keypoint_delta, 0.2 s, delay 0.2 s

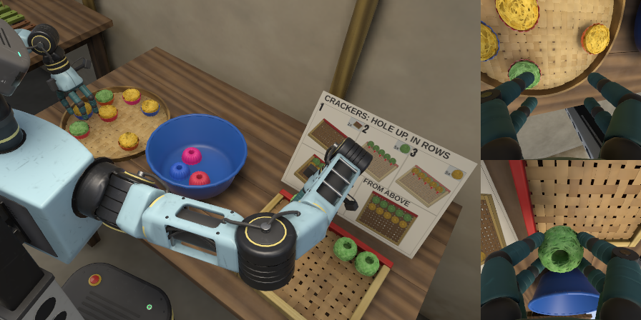R 211 777 545, -24 96 15, -61 -3 -79, 36, tips 19 -26 131, 19 26 131, -19 27 131, -19 -27 131. L -425 775 852, 26 95 -16, 76 -30 -58, 63, tips 19 40 131, 19 -40 131, -19 -40 131, -19 40 131. Base. Camera 908, 5 75 66, 100 -6 0

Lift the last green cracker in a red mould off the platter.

R546532485543509454560512479t500507499i500487496m500488497r500512497 L487544504448533529437487542t500500500i500500500m500499500r500501500 B500500500
